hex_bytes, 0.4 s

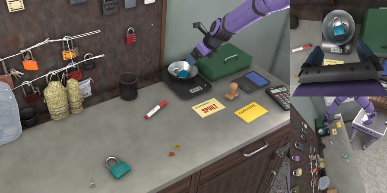R 234 713 1154, -35 87 36, 71 -1 71, 94. Camera 876, 1 63 78, 100 -1 0

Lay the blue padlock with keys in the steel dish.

7F180F7DE804810805011
